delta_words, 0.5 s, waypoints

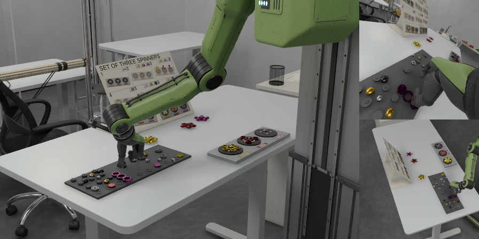R -164 619 1423, -9 99 8, 41 -3 91, 19, tips 17 23 106, 17 71 108, 6 44 74, -10 40 66. Camera 668, 0 32 95, 100 0 0

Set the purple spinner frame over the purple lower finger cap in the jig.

R left 17 down 26 near 21 tipnear 2 cw 10t500500500m500500499r500500500
